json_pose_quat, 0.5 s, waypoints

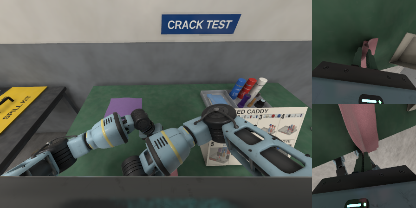R 199 -20 50, 1 -42 -91, 0 -91 42, 3. L 396 -16 50, 0 -41 -91, 1 -91 41, 14. Base. Head 0 46. Camera 94 0 642, 70 0 -72, 0 -100 0
{"right": {"position": [0.199, -0.020, 0.050], "rotation": [0.215, 0.977, 0.003, 0.005], "gripper": 0.003}, "left": {"position": [0.396, -0.016, 0.050], "rotation": [0.207, 0.978, 0.004, 0.000], "gripper": 0.014}, "base": [0.000, 0.000, 0.000], "head": [0.002, 0.799]}

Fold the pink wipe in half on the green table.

{"right": {"position": [0.199, 0.005, 0.027], "rotation": [0.247, 0.969, 0.003, 0.003], "gripper": 0.006}, "left": {"position": [0.396, 0.010, 0.026], "rotation": [0.241, 0.971, 0.004, 0.000], "gripper": 0.008}, "head": [0.000, 0.799]}
